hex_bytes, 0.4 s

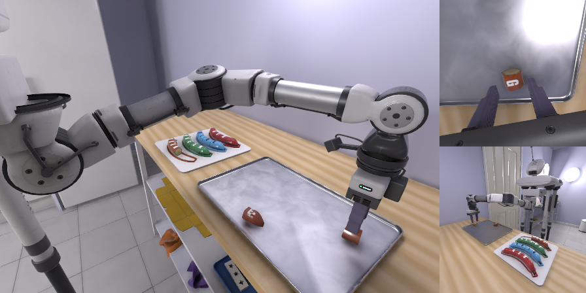R 272 316 314, 0 100 1, 71 0 70, 44. Base. Camera 379, -1 43 90, 100 2 0

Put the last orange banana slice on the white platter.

8008009D77FC8037E8B61800800800
